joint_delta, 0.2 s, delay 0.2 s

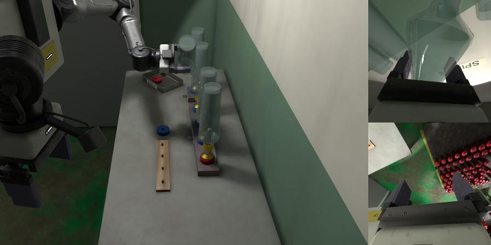R joints 5 106 9 114 111 -96 26, 363 -478 540, 0 0 -100, 0 -100 0, 94. L joints 44 73 -80 133 -39 -73 63, 471 343 357, 99 15 0, -11 73 68, 73. Torso joints 417. Base. Camera 627 -823 915, -11 80 -59, 99 15 2

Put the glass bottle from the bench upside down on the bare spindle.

R499501501500500501500500 L466435589382549475835490 B500500500
